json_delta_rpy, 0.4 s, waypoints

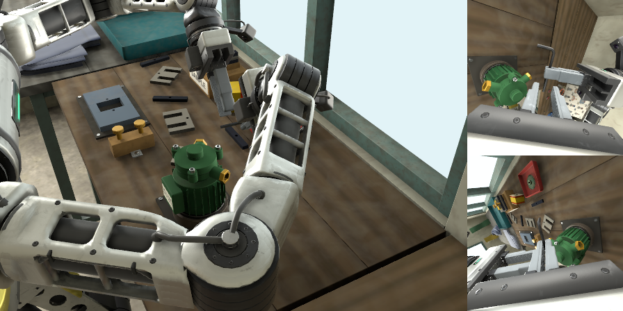R 460 -2 216, -6 71 -71, 0 -71 -71, 4. L 432 25 237, 0 -71 -71, 1 -71 71, 25. Base. Camera 214 -665 679, 25 76 -60, 94 -34 -3

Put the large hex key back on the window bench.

{"right": {"position": {"x": -0.3, "y": 0.1, "z": -0.1}, "grip": 0.00}, "left": {"position": {"x": -1.0, "y": -18.9, "z": -19.5}}, "base": {"forward": 0.1, "left": 0.0, "turn_left": 0.0}}
